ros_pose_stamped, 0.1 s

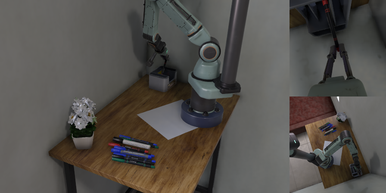R 61 -345 132, -45 -61 -65, 79 -62 4, 8. Camera 463 1002 661, -19 -86 -47, -98 21 2
pose: {position: {x: 0.0614, y: -0.3455, z: 0.1320}, orientation: {x: 0.820, y: 0.390, z: -0.369, w: 0.197}}
gripper: {position: 0.0081}

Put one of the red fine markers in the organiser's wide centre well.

pose: {position: {x: 0.0615, y: -0.3454, z: 0.1322}, orientation: {x: 0.820, y: 0.391, z: -0.369, w: 0.197}}
gripper: {position: 0.0182}
